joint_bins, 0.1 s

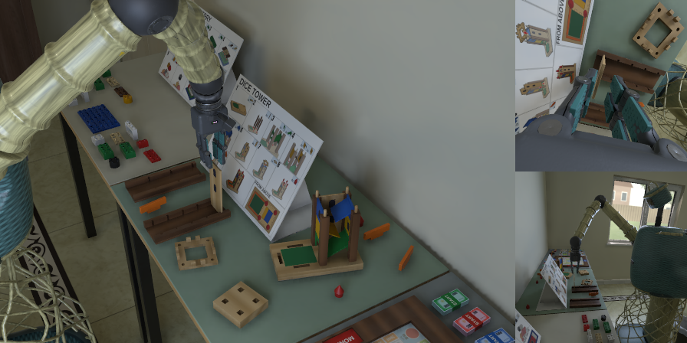R joints 135 17 35 116 -55 -45 -35, 643 -58 184, 0 -1 -100, -99 -12 0, 24. Torso joints 610. Base. Camera 217 -1400 1140, 31 75 -58, 92 -39 -2

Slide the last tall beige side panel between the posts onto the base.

126 128 128 126 129 126 127 55 128 128 128 128
